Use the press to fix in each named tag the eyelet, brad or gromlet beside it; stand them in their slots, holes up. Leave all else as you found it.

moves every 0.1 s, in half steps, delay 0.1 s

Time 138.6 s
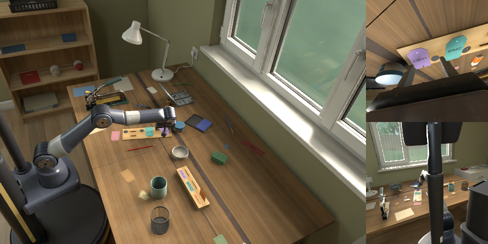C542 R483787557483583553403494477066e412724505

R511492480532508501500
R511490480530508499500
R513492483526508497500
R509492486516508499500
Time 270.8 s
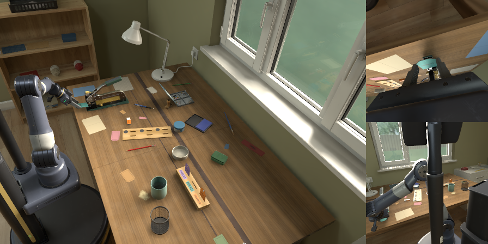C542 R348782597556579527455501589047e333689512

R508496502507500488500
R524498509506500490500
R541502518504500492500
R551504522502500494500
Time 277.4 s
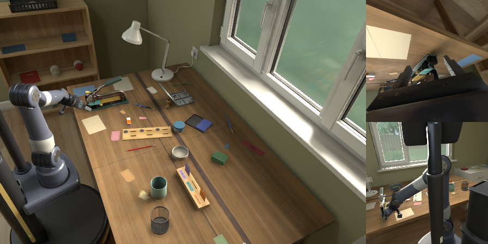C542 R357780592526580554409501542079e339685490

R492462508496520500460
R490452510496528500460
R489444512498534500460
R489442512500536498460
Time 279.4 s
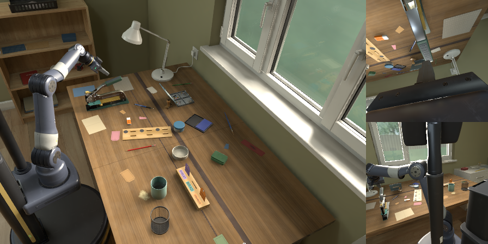C542 R399738623557577529455500589000e347693523

R569534533
R549538522
R529540513
R520542507
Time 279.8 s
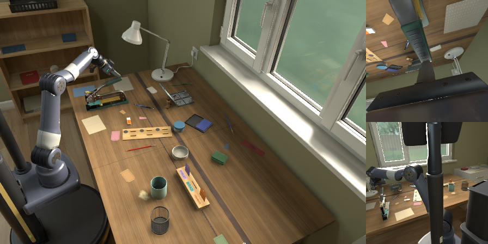C542 R411747629557577529455500589000e353698530

R512536503
R506532500
R502526500
R500520498
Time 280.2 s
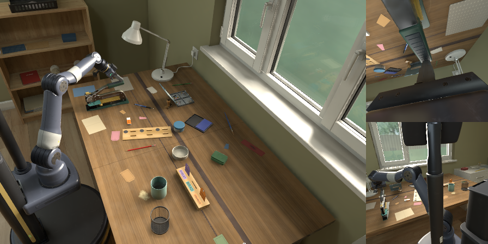C542 R413754630557576529455500589000e354699532

R500518498
R500516498
hold
hold
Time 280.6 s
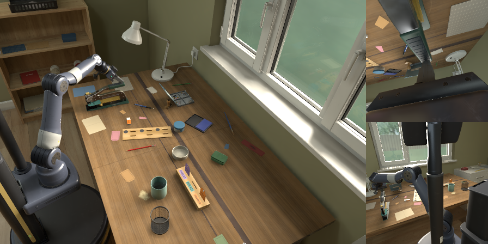C542 R413756630558576530455499589000e354699532

hold
R496488496
R492466494
R480438489
R467420483500500502500
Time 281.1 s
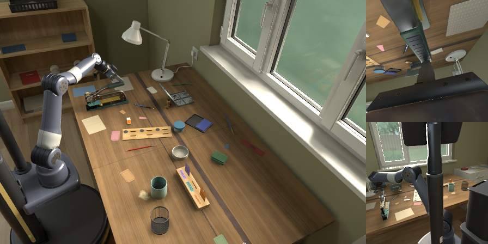C542 R411749629557576529455500589000e353698531

R443428470
R424444459
R410462452
R406476450500500500540
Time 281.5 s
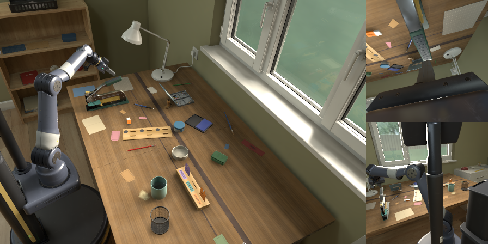C542 R398737622557577529455500589000e346692521

R402492450500500500540
R406508450500502500540
R408526452500500500540
R408538452500500500540
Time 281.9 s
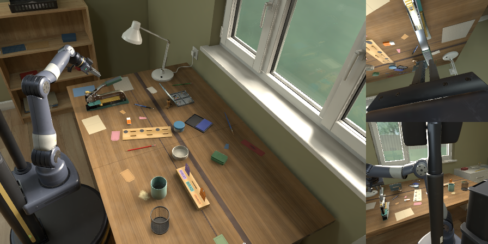C542 R375738610557576530455500589027e340688508

R412546454500500500540
R420552459
R431566465500500498500
R449582474502500496500
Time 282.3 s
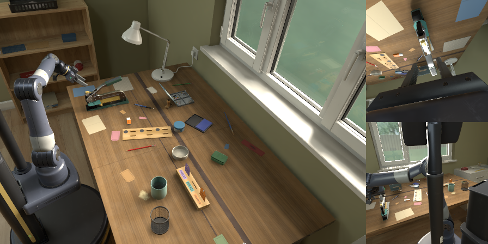C542 R358748602558576530455500589058e337687503

R477596487504500494500
R498602498504500492500
R512596505504500492500
R514580507504500492500
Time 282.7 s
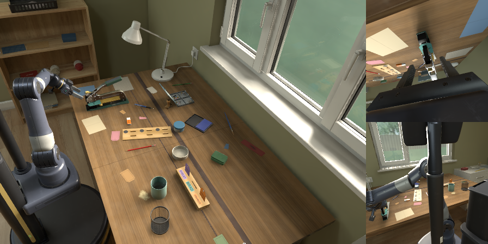C542 R354769600562572531455500589067e334688509

R512556505
R506532500502498498500
R504514498
R502508500
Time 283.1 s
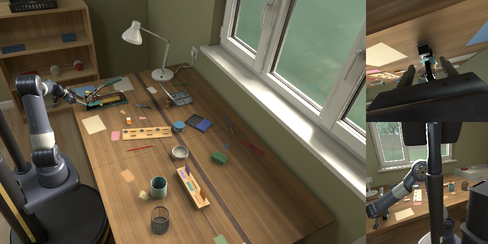C542 R356780601564569533455500589067e333690514

hold
hold
hold
R502498498
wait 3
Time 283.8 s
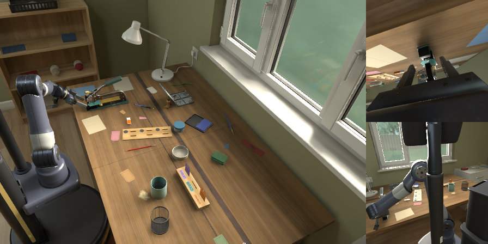C542 R356780601564569533454499589067e333690515

R512504505502502498500
R526512509502502496500
R533516513502502498500
R535514516502502498500
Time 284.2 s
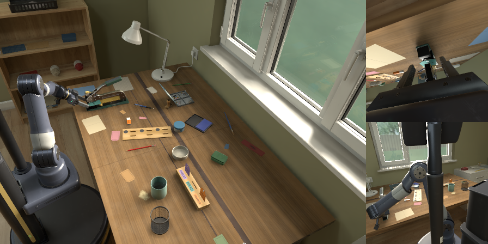C542 R362783604566567533456499590067e334691518

R530508511
R520502507
R510500502
hold
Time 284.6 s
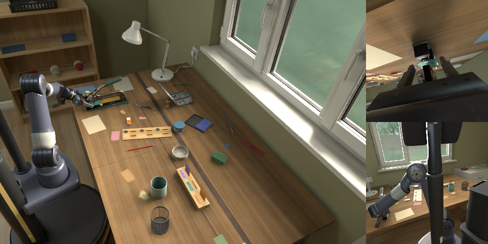C542 R365784606567567533456499590067e335692520

hold
R500498498502500500460
R500498498502500500460
R500498498500500500460
